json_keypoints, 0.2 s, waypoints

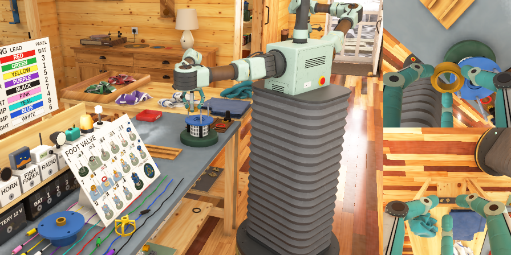R 372 -499 1171, 0 0 -100, 0 100 0, 30, tips 0 -23 146, 20 12 147, -20 12 147. L 330 379 995, 0 0 -100, 96 29 0, 45, tips 0 31 146, 27 -15 146, -26 -15 146. Base. Camera -1099 1510 1601, 73 -58 -36, -62 -78 -1
{"right": {"points": [372.4, -499.3, 1290.6, 372.1, -524.2, 1170.6, 372.2, -474.3, 1170.6], "thumb": [0.0, -22.7, 146.2], "index": [20.0, 11.6, 146.5], "middle": [-20.0, 11.6, 146.5]}, "left": {"points": [329.9, 379.3, 1115.2, 360.9, 388.4, 995.1, 298.3, 369.3, 995.3], "thumb": [0.0, 31.3, 145.7], "index": [26.8, -14.8, 146.2], "middle": [-26.3, -15.0, 145.9]}, "base": [0.0, 0.0, 0.000]}

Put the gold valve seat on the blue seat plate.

{"right": {"points": [371.8, -500.0, 1290.6, 371.7, -524.6, 1170.6, 371.7, -475.1, 1170.6], "thumb": [0.0, -22.8, 146.2], "index": [19.4, 11.0, 147.1], "middle": [-19.5, 11.0, 147.0]}, "left": {"points": [367.2, 325.6, 1128.0, 391.8, 328.3, 1007.9, 341.5, 322.4, 1008.2], "thumb": [0.0, 21.8, 142.6], "index": [14.3, -7.2, 141.9], "middle": [-14.8, -8.9, 142.0]}, "base": [-0.1, 0.2, 0.000]}
